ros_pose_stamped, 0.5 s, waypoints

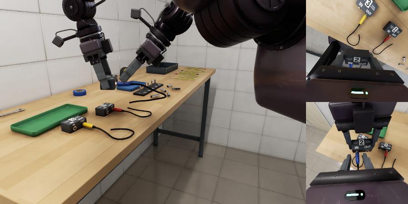R 389 324 180, 20 64 -75, 95 -30 0, 36. L 424 369 159, -9 -28 -96, 95 -31 0, 70. Camera -199 458 301, 89 -33 -31, -34 -94 1
right_pose: {position: {x: 0.3893, y: 0.3241, z: 0.1797}, orientation: {x: -0.754, y: -0.551, z: -0.288, w: 0.211}}
right_gripper: {position: 0.0361}
left_pose: {position: {x: 0.4237, y: 0.3692, z: 0.1594}, orientation: {x: 0.800, y: 0.581, z: -0.121, w: 0.088}}
left_gripper: {position: 0.0699}

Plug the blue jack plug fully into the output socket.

right_pose: {position: {x: 0.3895, y: 0.3253, z: 0.1621}, orientation: {x: -0.757, y: -0.548, z: -0.288, w: 0.209}}
left_pose: {position: {x: 0.4235, y: 0.3691, z: 0.1600}, orientation: {x: 0.804, y: 0.576, z: -0.123, w: 0.086}}
left_gripper: {position: 0.0500}
